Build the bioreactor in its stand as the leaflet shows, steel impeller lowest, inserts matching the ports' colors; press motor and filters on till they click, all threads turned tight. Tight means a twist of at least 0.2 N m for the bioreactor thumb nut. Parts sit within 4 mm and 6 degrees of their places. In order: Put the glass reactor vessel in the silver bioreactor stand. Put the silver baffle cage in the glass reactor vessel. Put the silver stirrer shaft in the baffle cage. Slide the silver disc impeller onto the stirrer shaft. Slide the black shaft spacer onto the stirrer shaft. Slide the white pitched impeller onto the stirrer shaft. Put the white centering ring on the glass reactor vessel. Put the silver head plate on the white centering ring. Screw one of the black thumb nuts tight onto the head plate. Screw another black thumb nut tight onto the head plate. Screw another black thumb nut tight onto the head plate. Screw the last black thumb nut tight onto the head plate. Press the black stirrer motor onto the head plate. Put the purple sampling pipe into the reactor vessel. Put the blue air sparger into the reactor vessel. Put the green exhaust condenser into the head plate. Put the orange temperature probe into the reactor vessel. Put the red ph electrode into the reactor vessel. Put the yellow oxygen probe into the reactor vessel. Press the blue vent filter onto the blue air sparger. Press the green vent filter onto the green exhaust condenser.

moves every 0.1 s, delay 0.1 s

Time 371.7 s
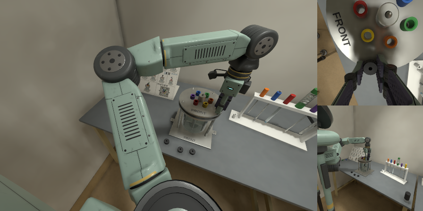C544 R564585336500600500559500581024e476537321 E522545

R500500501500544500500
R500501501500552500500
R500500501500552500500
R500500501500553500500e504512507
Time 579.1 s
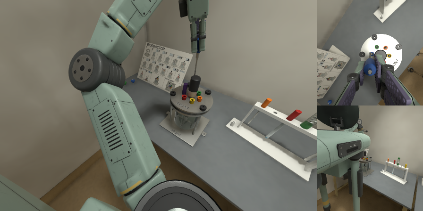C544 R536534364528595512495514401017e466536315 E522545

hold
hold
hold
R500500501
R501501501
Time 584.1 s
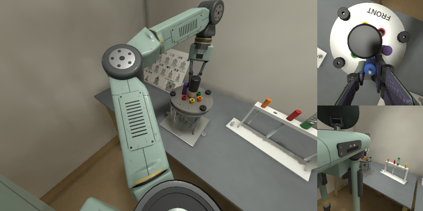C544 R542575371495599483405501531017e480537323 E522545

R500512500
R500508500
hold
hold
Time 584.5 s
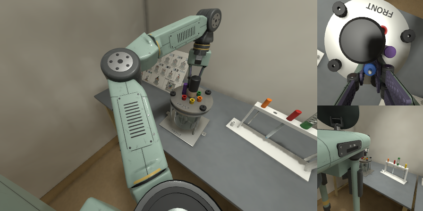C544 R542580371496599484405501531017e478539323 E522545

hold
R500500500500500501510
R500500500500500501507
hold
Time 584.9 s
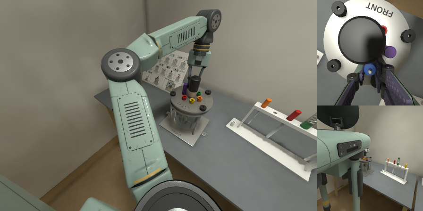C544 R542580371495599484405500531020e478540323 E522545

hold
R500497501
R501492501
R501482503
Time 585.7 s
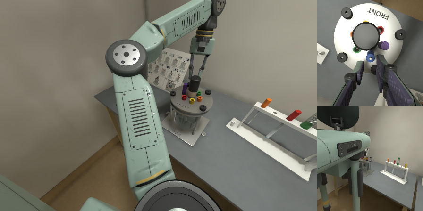C544 R543567373497599486405502530025e483534322 E522545

R528480511506490495500
R537487511504489496500
R542492508502487498500
R545496499501486499500
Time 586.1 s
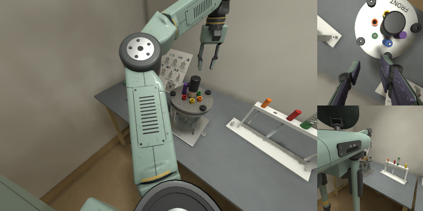C544 R556559378505600492401506515038e491531323 E522545

R549496488500485500500
R550495480500485500500
R548494475500485500500e527499500
R547494470499484500500
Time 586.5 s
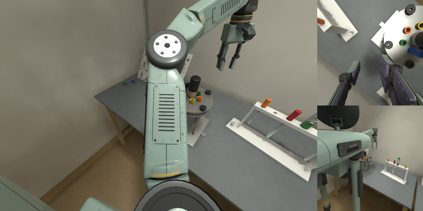C544 R577557372506600494400506492039e506530324 E522545

R544495468499484500500
R544495466500484500500e525498497
R542495467500485500500e527501497
R543495466500485500500e528498494
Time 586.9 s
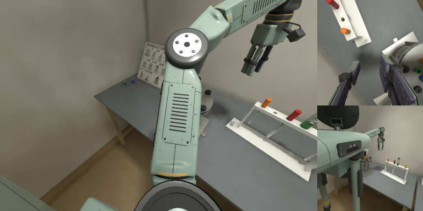C544 R597554358507600495405505469039e517529323 E522545

R543495466501484500500e529499493
R543494466501484499500e531501493
R543495466501484498500e532500491
R542496467501484498500e531497487
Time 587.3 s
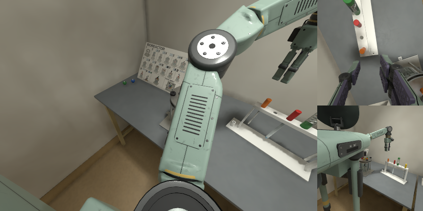C544 R613552345508600497414506450039e531529320 E522545

R543496465501484498500e534495482
R542498466500485499500e535497480
R542501467500485500500
R536505473500487502500
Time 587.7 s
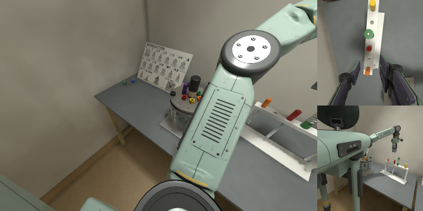C544 R634551329510600500430507429039e546528312 E522545

R526510479499490506500
R516512486499493507500
R508512493499495505500
R502509498
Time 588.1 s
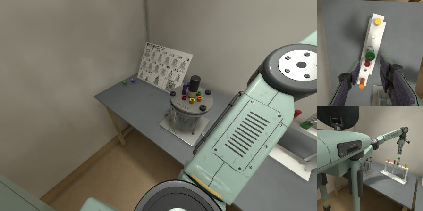C544 R644555320501600500441501420039e562530302 E522545

R500504500500500501500
hold
R501500499500500500500
R500500500
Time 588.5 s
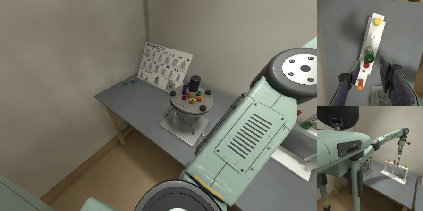C544 R645557320500600499441499419039e564532301 E522545

hold
R500502501
R500506501
R500513501
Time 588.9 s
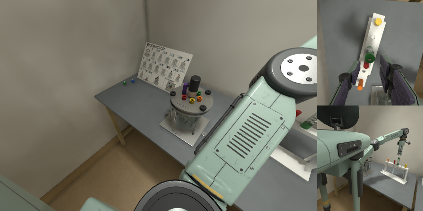C544 R645557320500600500442500419039e564532302 E522545

R500521500
R500524500
R500523500
R500519500500499500500
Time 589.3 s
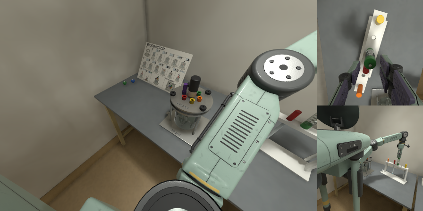C544 R645566320500600500442500419039e561534306 E522545

R500514500
R500508500
hold
hold
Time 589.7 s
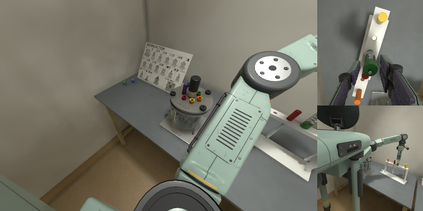C544 R645571320500600500442500418039e559536309 E522545

R500500500500500499462
hold
hold
hold
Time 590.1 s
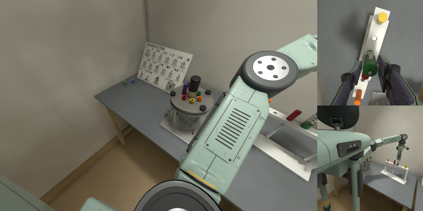C544 R645572320501600500442500418029e558536310 E522545

hold
hold
hold
hold
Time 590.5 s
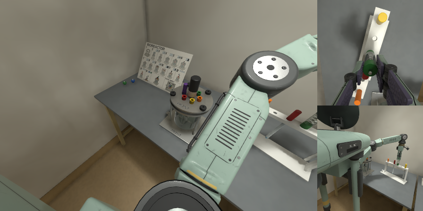C544 R645572320501600500442500418024e558536310 E522545

hold
hold
R500494500
R500487500
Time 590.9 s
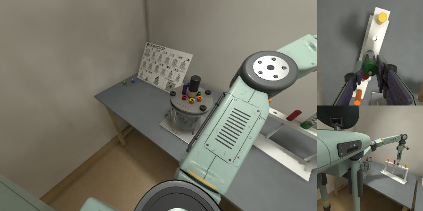C544 R645571320501600500442500418024e558536310 E522545

R500477500
R499470499
R492470497501497498500
R482474494501494496500
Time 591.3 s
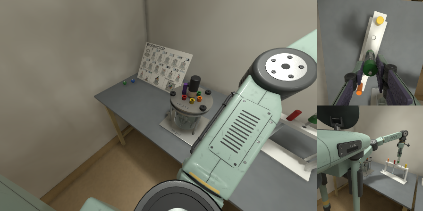C544 R645562320501600499442500418024e561533306 E522545

R470480489500491495500
R461486486499489497500e454490522
R456492491498489499500e456498523
R455496500498489501500e462506523
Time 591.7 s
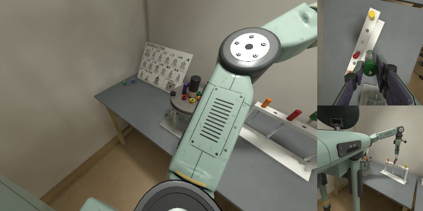C544 R631553315508600502455505411024e545526312 E522545

R453496510498488501500e460506520
R452496517498487500500
R451496523498487500500
R452495527499487500500
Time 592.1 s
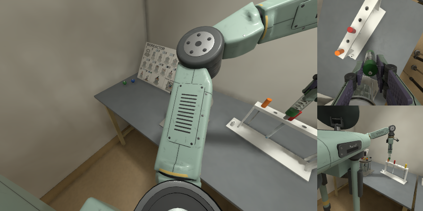C544 R610551320508600501472503404024e526528320 E522545

R454496529499487500500
R455496530499487500500
R454495531499487500500
R454495530500487499500
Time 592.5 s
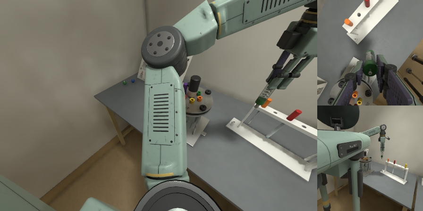C544 R590549333509600501492502400024e506528322 E522545

R455496529500487499500
R454496530500486499500
R455497530501487499500
R456498531501487500500
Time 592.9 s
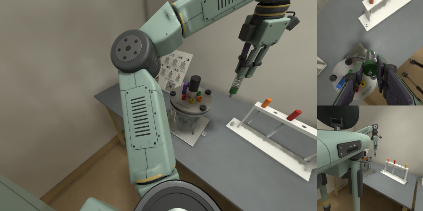C544 R570548345510599503512502401024e489529321 E522545

R458500530500487501500
R462502528499488502500
R472506524498490504500
R484509519497492506500
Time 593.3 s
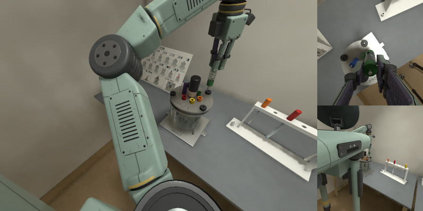C544 R552548358508600504530502405024e478531318 E522545

R493511513497495506500
R498510507499497504500
R499505503500498502500
R500501501
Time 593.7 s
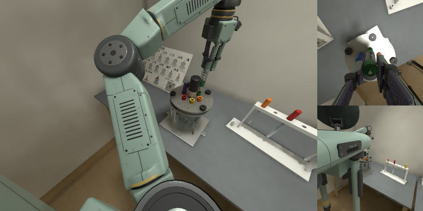C544 R549552363501600501536501407024e480531319 E522545

hold
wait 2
R500501500
R501503500499500500500
R501504500
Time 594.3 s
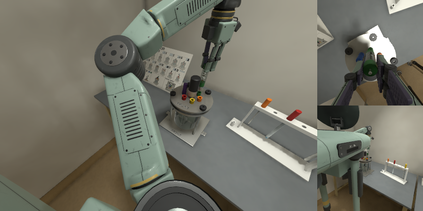C544 R549553363501600501537501407024e480531319 E522545

R501504500499500501500
R500504500
R500504501
R500505501
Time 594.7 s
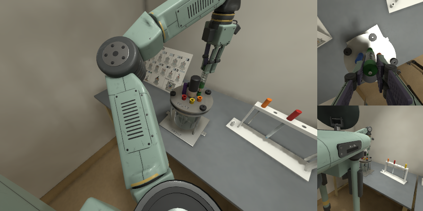C544 R550555363500600500537500407024e480532320 E522545

R500504500
R500504500
R500503500
hold
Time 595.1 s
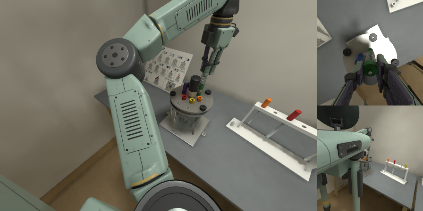C544 R550557363500600500537500407024e480533320 E522545

hold
hold
R500503499
R500506499
R500509500
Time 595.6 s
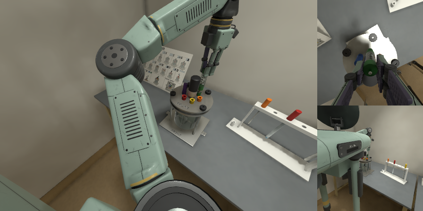C544 R550558363500600500537500407024e479534320 E522545

R500509500
R500508500
R500505500
hold
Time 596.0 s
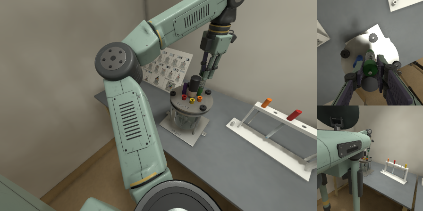C544 R550562363500600500537500407024e478535321 E522545

hold
R500501500500500500510
R500500500500500500509
hold
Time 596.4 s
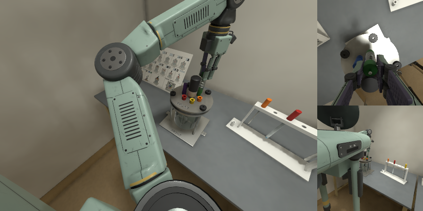C544 R550562363500600500537500407025e478536321 E522545

hold
hold
R500495500
R500489500
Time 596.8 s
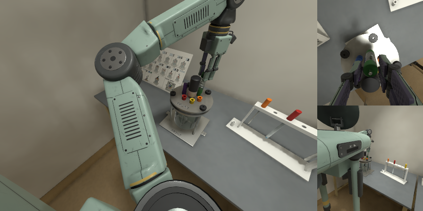C544 R550562363500600500537500407033e478536321 E522545

R500480500
R501474500500500499500
R504475499501500497500
R510480497503500496495
